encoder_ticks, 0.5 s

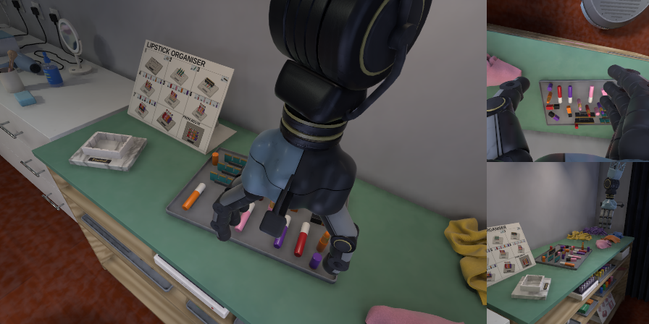R joints 51 46 6 119 -15 16 -121, 447 -393 267, 0 0 -100, 0 100 0, 127, tips 0 -78 176, 30 73 178, 0 73 178, -30 73 178. Torso joints 836. Camera 224 -422 581, 70 30 -65, 45 -89 8
2623,2566,2116,3402,1872,2232,667,127,0,-78,176,30,73,178,0,73,178,-30,73,178,836

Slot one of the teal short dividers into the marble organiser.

2550,2569,2113,3392,1886,2238,723,94,0,-64,175,30,52,178,0,52,178,-30,52,178,836
